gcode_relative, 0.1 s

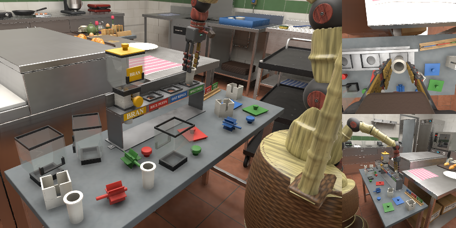R 640 -100 238, 10 1 -99, 6 -100 0, 46. Base. Camera -149 815 566, 64 -64 -43, -70 -72 3

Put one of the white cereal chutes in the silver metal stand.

G91 G1 X0.0 Y0.2 Z-0.4 A0.0 B0.2 C0.0 S43.3
